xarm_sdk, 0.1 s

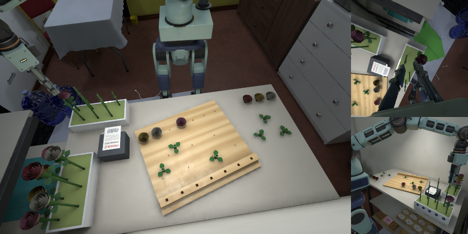R 457 -515 1069, 1 -1 -100, -72 -70 0, 30. Base. Camera 904 -18 1524, -53 -3 -85, 2 100 -5
arm.set_servo_cartesian([456.9, -514.8, 1068.9, 179.8, -0.9, -45.8])
arm.set_gripper_position(184)
base.move(0.0, 0.0, 0.0)

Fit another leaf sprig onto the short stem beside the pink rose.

arm.set_servo_cartesian([499.7, -482.8, 1071.3, 179.7, -1.8, -44.2])
base.move(-0.2, -0.2, 0.0)
